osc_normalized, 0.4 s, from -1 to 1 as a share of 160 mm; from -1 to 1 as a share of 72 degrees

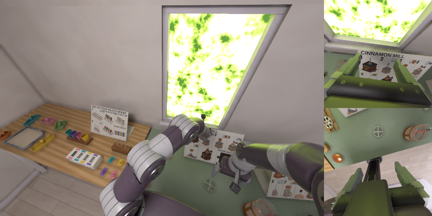R 312 -162 1285, 0 0 -100, 0 -100 0, 94. L 648 -29 1205, 77 3 -64, 4 -100 0, 94. Base. Camera 27 32 1866, 71 28 -65, 37 -93 0

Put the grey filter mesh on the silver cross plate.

[-0.002, 0.010, 0.002, 0.000, 0.000, 0.000, -1.00, -0.003, 0.010, 0.003, 0.000, 0.000, 0.000, -1.00, 0.262, 0.284, 0.072]
